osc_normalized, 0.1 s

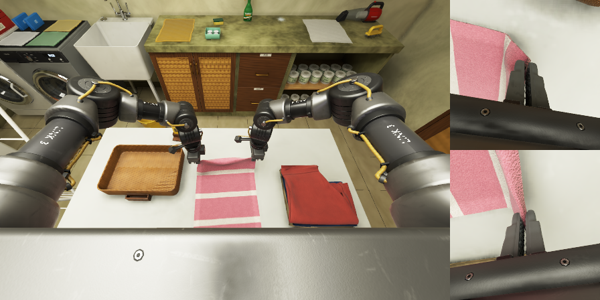R 508 -138 97, 0 0 -100, 100 4 0, 5. L 493 130 97, -1 0 -100, 100 4 -1, 4. Base. Head 0 58. Camera 120 0 790, 53 0 -85, 0 -100 0

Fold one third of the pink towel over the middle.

[0.014, 0.000, -0.006, 0.000, 0.000, 0.000, 1.00, 0.013, 0.000, -0.005, 0.000, 0.000, 0.000, 0.96, -0.089, 0.000, 0.000, 0.000, 0.000]
